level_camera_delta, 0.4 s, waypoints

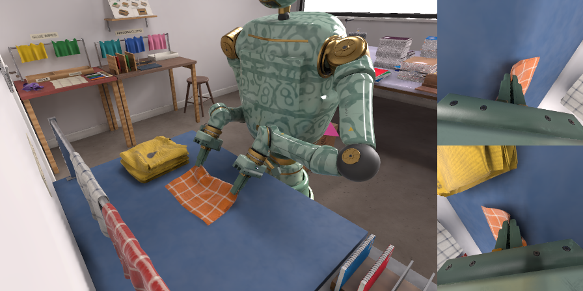R -100 570 853, -42 80 -43, 62 60 50, 3. L 33 572 685, -53 80 -29, -63 -60 -50, 3. Base. Camera 1376, -2 50 87, 100 4 0

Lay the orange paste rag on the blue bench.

R531521525502500498502 L532521525502500498501 B500500500
